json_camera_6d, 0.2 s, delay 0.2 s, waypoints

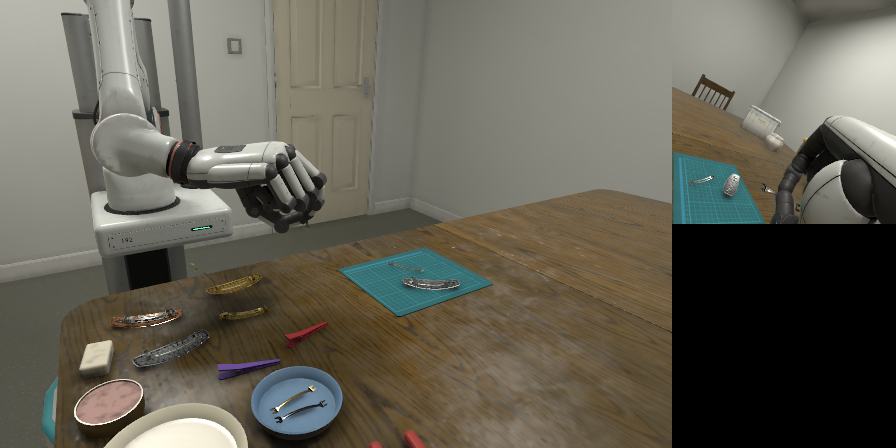R -43 -3 659, 59 73 34, 81 -51 -29, 0, tips 24 59 154, 27 74 156, 9 63 91, -14 60 82, -31 59 74. Camera 368, 2 -94 -35
{"arm": {"position": [-0.043, -0.003, 0.659], "rotation": [0.039, -0.449, 0.893, 0.810, -0.509, -0.292], "gripper": 0.000, "thumb": [0.024, 0.059, 0.154], "index": [0.027, 0.074, 0.156], "middle": [0.009, 0.063, 0.091], "ring": [-0.014, 0.060, 0.082], "little": [-0.031, 0.059, 0.074]}}

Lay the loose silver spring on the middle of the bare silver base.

{"arm": {"position": [-0.134, 0.025, 0.587], "rotation": [0.438, -0.487, 0.756, 0.740, -0.283, -0.610], "gripper": 0.000, "thumb": [0.024, 0.060, 0.153], "index": [0.027, 0.073, 0.155], "middle": [0.009, 0.063, 0.092], "ring": [-0.014, 0.059, 0.082], "little": [-0.030, 0.059, 0.075]}}
